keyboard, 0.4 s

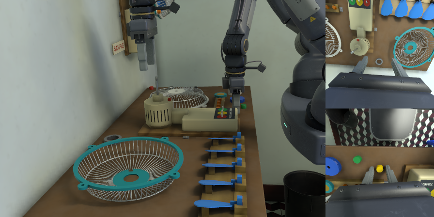R 232 387 1111, 0 100 0, -11 0 -99, 34. L -56 166 914, 0 100 0, -21 0 -98, 70. Base. Camera 407, -2 31 95, 100 8 0

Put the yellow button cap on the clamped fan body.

R> f3 x20
